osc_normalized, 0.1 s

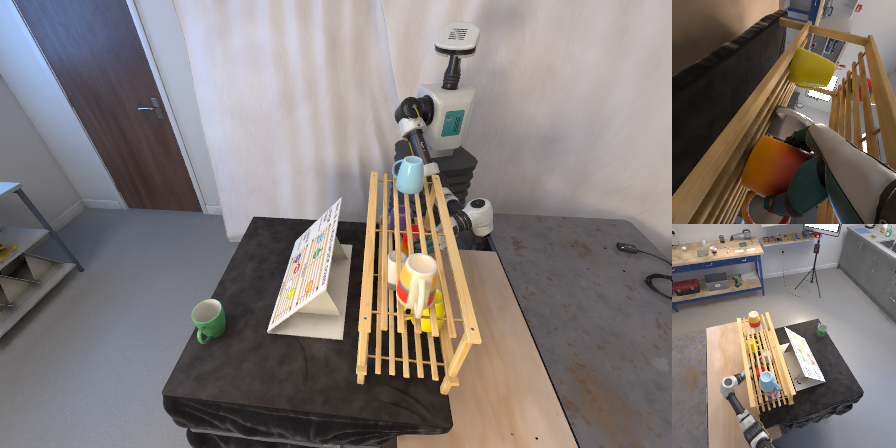R 538 -350 160, -51 -75 -43, 83 -56 -1, 71, tips 15 6 125, 21 93 127, 4 92 125, -12 90 121, -28 91 108. Base. Camera 1217 -766 856, -76 16 -63, 22 97 -2

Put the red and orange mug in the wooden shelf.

[-0.001, 0.002, -0.025, 0.000, 0.000, 0.000, -0.17, 0.007, 0.000, 0.000, 0.000, 0.000, 0.000, 0.000, 0.000, 0.000, 0.000, 0.000, 0.000, 0.004, 0.007, -0.004, 0.000, 0.000, 0.000]
